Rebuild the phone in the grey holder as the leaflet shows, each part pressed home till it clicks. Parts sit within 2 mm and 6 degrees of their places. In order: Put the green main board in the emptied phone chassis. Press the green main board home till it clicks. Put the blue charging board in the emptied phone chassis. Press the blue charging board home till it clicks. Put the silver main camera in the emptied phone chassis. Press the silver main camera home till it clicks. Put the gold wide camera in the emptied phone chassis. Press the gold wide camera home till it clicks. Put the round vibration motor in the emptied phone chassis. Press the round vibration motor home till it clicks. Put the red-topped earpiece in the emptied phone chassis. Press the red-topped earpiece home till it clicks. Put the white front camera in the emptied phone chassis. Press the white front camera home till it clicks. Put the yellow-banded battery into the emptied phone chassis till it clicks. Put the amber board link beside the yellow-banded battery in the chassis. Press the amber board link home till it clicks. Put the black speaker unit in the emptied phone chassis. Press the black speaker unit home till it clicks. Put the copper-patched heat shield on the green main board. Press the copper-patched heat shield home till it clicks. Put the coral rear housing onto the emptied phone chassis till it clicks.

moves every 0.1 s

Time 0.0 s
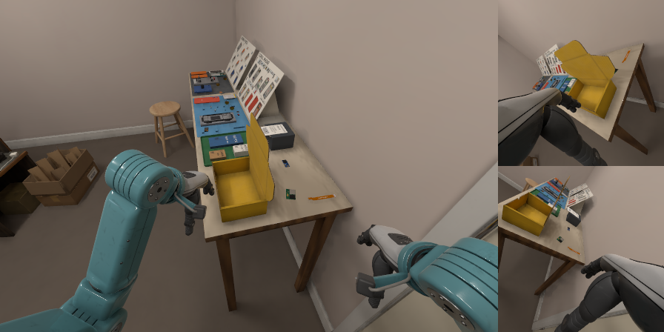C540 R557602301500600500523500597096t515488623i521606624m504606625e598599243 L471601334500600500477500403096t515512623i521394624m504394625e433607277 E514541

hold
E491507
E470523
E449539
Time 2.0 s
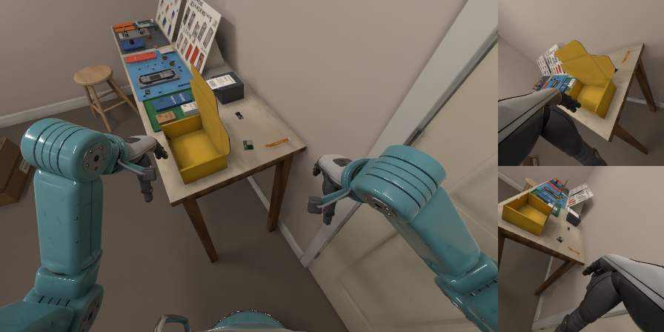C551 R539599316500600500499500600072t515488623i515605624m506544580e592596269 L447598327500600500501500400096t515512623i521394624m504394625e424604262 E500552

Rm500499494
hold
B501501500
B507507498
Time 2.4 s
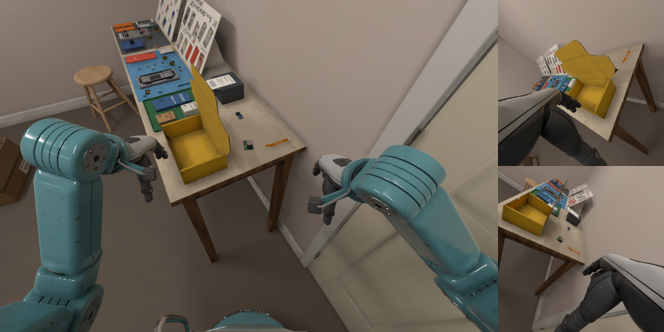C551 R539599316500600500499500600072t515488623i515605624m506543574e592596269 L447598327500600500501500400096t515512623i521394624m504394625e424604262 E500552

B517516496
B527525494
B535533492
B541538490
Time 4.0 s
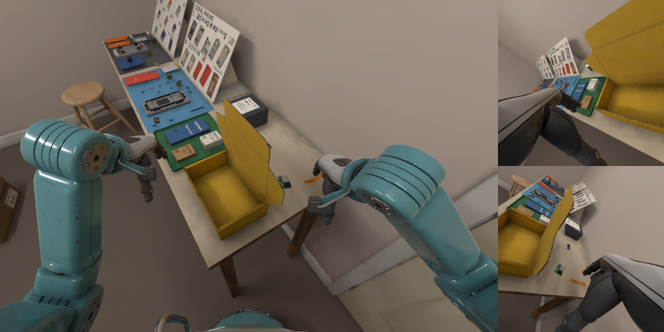C551 R539599316500600500499500600072t515488623i515605624m506543574e592596270 L447598327500600500501500400096t515512623i521394624m504394625e424604262 E500552

hold
hold
hold
hold
hold
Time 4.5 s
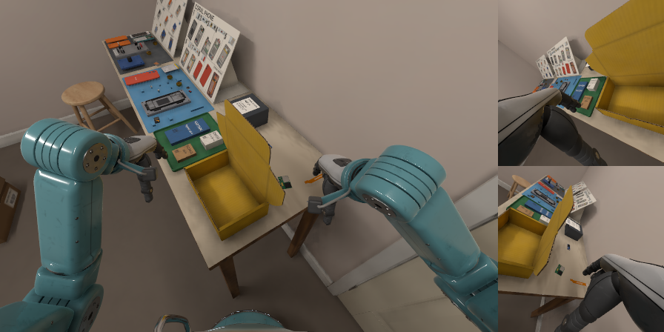C551 R539599316500600500499500600072t515488623i515605624m506543574e592596269 L447598327500600500501500400096t515512623i521394624m504394625e424604262 E500552

hold
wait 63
R498505506500496500500t500504501i500490501
R497511514500491500500t500510501i500485501
R496516520500482500500t500511501i500484496
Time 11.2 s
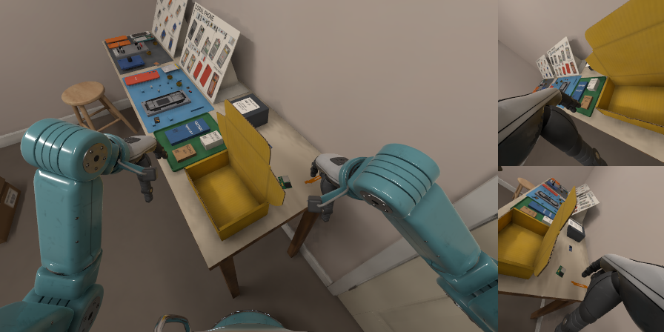C551 R538601319500600500493500600063t515492624i515596625m506543574e594595269 L447598327500600500501500400096t515512623i521394624m504394625e424604262 E500552

R495519522500474501500t500512500i500486489
R494520524500470501500t500510495i501487483
R494520524500469502500t500512488i501490487
R494519524500468502500t500512483i500495493
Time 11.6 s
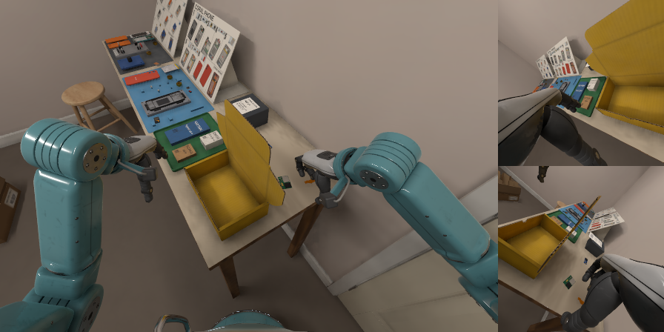C551 R536609328500600499454501589038t516507620i516577609m506543574e600591268 L447598327500600500501500400096t515512623i521394624m504394625e424604262 E500552

R494519525500468502500t500510486i500497498
R494519525501468501500t500504497
R494519525501469501500i501495499m500500499
R494519524500469501500t500503498i500499500m500501500
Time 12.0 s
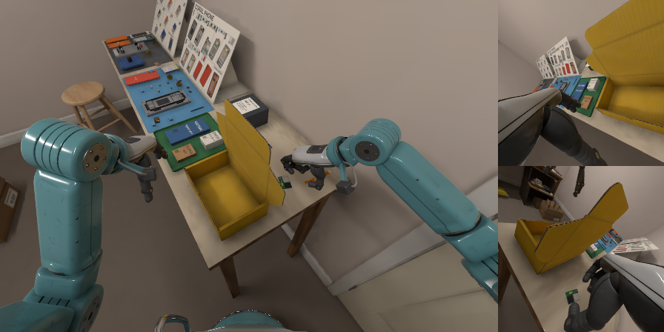C551 R533617338499600499420500559028t516516610i516574607m506543574e600587275 L447598327500600500501500400096t515512623i521394624m504394625e424604262 E500552

R494520524499469501500t500502497
R494520524500469501500i500501501m500500501
R494521523500469501500t501502499
R495522522500468500500t500503499i500497499m500500499
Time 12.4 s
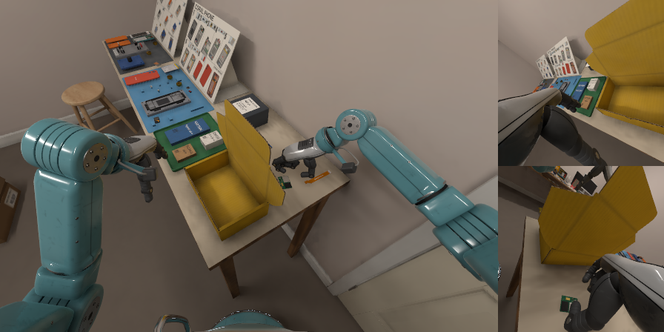C551 R530626348499600497402499519025t516518607i517574608m506544575e590583287 L447598327500600500501500400096t515512623i521394624m504394625e424604262 E500552

R495523521500469500500t501502500i500499500m501500500
R496522515500476500500t500501500i500501500
R498519508500484500500
R501512503501492499500i500501500
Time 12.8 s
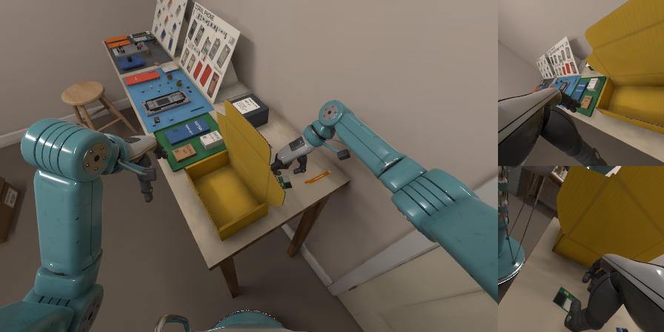C551 R528635354499600496401498483023t516521607i517573607m507544574e574576298 L447598327500600500501500400096t515512623i521394624m504394625e424604262 E500552

R501504501501497499500m499500500
R501501500
R501501500500500500500
hold
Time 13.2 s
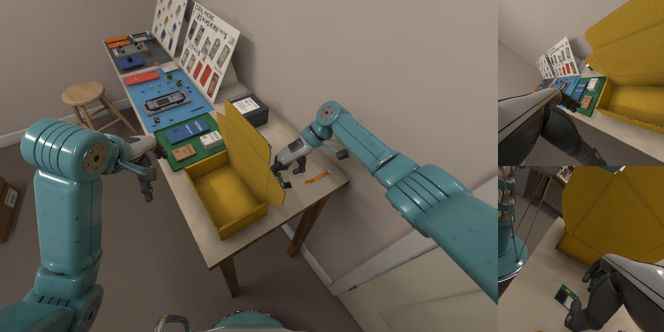C551 R529636355500600497402499480023t516521607i517574607m506544574e573576299 L447598327500600500501500400096t515512623i521394624m504394625e424604262 E500552

R500500500
R500504500
R500512500
R500518500
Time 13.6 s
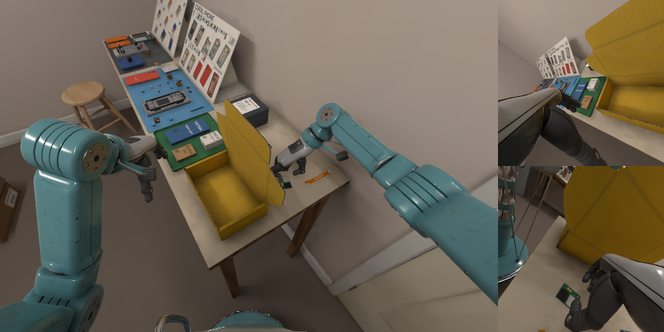C551 R529638355500600497402499480023t516521607i517574607m506544574e571576299 L447598327500600500501500400096t515512623i521394624m504394625e424604262 E500552

R499521499
R499519499
R499515500
R500509501
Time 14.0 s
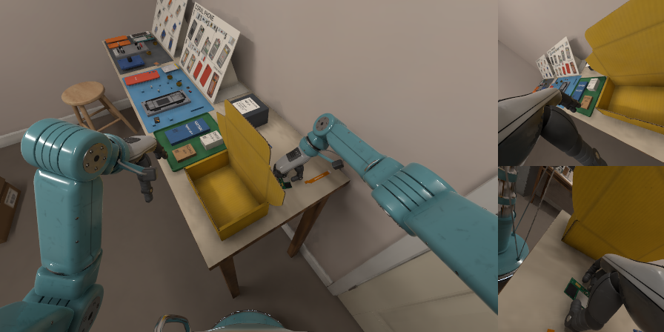C551 R528646354499600496402499480023t516521607i517574607m506544574e566576300 L447598327500600500501500400096t515512623i521394624m504394625e424604262 E500552

R500504500
hold
hold
Rt500503500i500498500
Rt500505500i500495500
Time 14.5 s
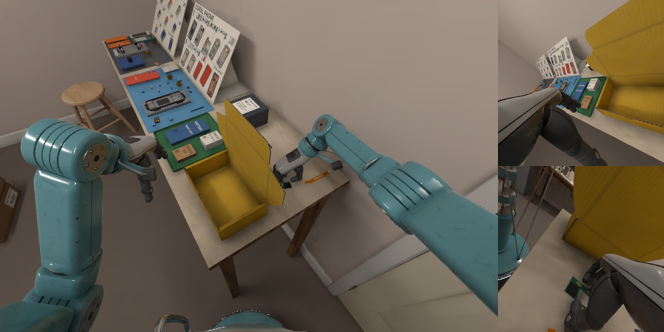C551 R528646355500600497402499480023t517521606i517573607m506544574e565575300 L447598327500600500501500400096t515512623i521394624m504394625e424604262 E500552

hold
Ri501496500
Ri501496501
R500501500t500498500i500499500
Rt500501499i500497499m500500498
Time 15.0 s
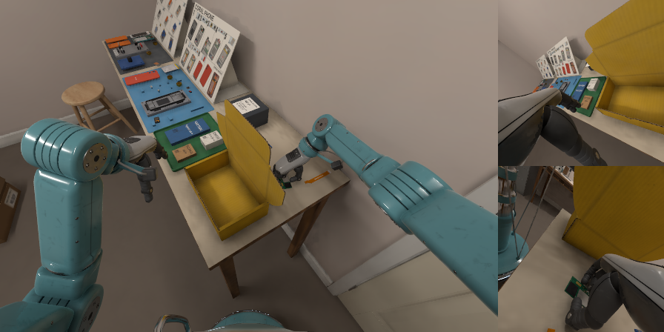C551 R528646355500600497402499480018t517523606i517569608m506544574e565575300 L447598327500600500501500400096t515512623i521394624m504394625e424604262 E500552

Rm500500497
Rt500504499i500497499
Rt500503500m500500497
Rm500500497
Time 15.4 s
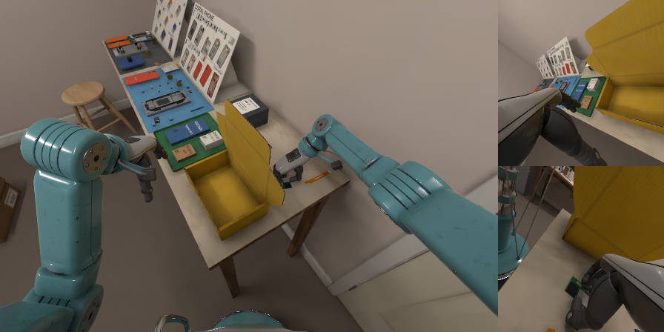C551 R528646355500600497402499480017t517524606i517569607m506544571e565575300 L447598327500600500501500400096t515512623i521394624m504394625e424604262 E500552

Rm500500497
Rm501500497
hold
R500498500m500500497
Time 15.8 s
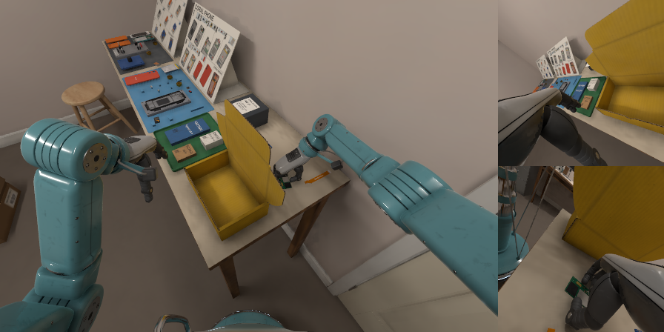C551 R528646355500600497402499480017t517524606i517569607m507544567e565575300 L447598327500600500501500400096t515512623i521394624m504394625e424604262 E500552

R500492500
R500485499
R501480497m500501499
R504477492
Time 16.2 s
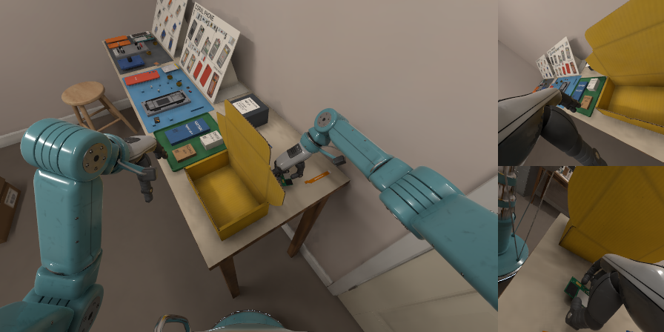C551 R528640354500600497402499480018t517524607i517569607m506544565e570577299 L447598327500600500501500400096t515512623i521394624m504394625e424604262 E500552

R508474485
R513477476500501500500
R518482467
R521488459499501501500
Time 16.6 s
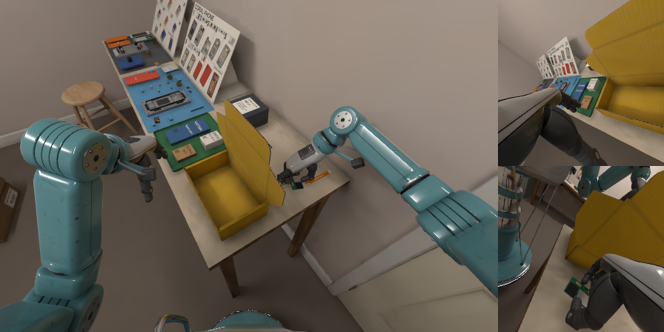C551 R535631343500600498402500482018t517524607i517569607m506545565e586582290 L447598327500600500501500400096t515512623i521394624m504394625e424604262 E500552

R522493454
R518496450
R511495448499501500500
R500492449e530500467
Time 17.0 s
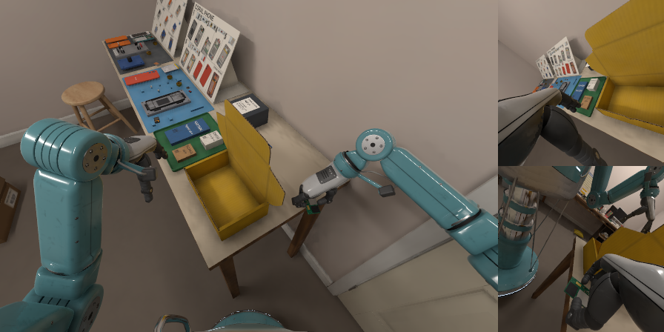C551 R541628322500600497401500483018t517524607i517569607m506545565e602585275 L447598327500600500501500400096t515512623i521394624m504394625e424604262 E500552

R488488451
R476486456
R467484461499501501500
R461484467
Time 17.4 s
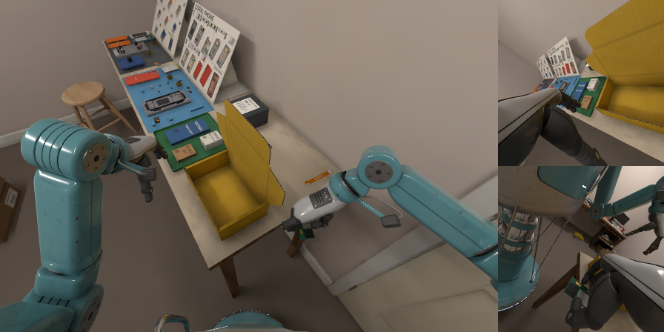C551 R531622304500600497401499484018t517524607i517569607m506545565e607586267 L447598327500600500501500400096t515512623i521394624m504394625e424604262 E500552

R457485470
R454487474500500500500
R452489477500501500500
R451492479
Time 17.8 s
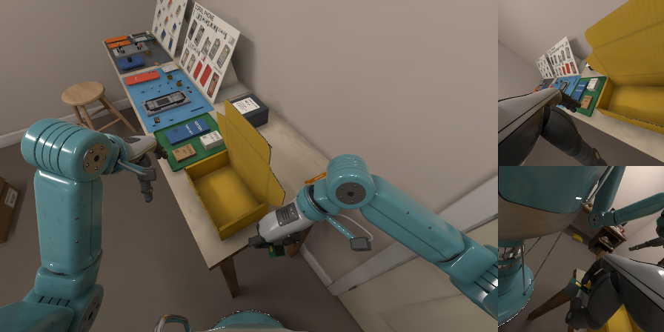C551 R511617293500600497401499485018t517524607i517569607m506545565e597592271 L447598327500600500501500400096t515512623i521394624m504394625e424604262 E500552

R449494482
R448496485500501501500
R448498487e451512509
R450499488500501500500e452509506
